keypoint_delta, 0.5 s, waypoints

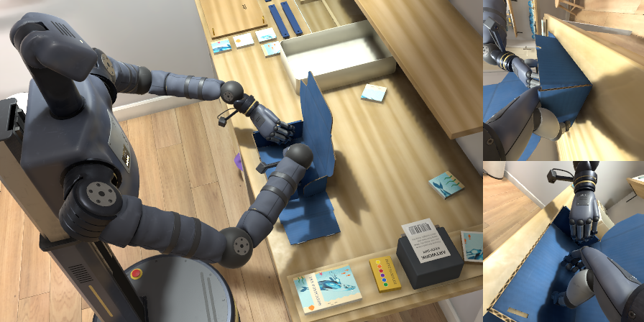R 2 1232 1010, 9 100 3, -15 -1 99, 55, tips 13 12 125, 21 83 126, 4 82 125, -12 82 121, -27 84 109. L -17 1225 1159, 71 69 17, -25 1 97, 6, tips 12 -33 123, 21 -54 124, 4 -54 125, -12 -55 122, -27 -55 109. Base. Camera 2030, -10 75 66, 99 13 0

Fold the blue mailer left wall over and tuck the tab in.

R502509500499500494498501503t504499500i500498500m500500500r500500500 L499502502506496493503496503t504489497i499500499m500503499r500502499l500500500 B500500500
